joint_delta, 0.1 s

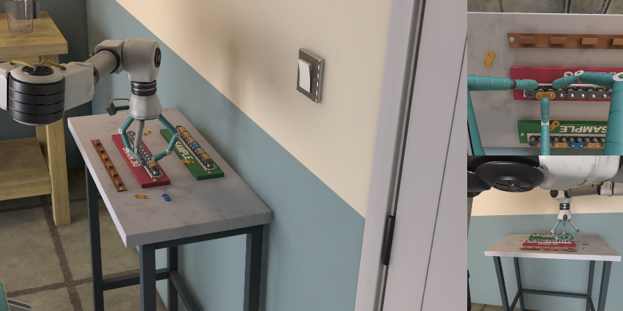R joints 83 69 -86 124 84 -88 -2, 488 -318 17, 0 0 -100, 53 85 0, 28, tips 0 -20 167, 18 10 167, -18 11 167. Torso joints 341. Base. Camera 13 -1834 756, 39 83 -40, 91 -41 3

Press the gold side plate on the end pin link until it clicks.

R496506500507501503510499t500499500i500500500m500500500 B500500500
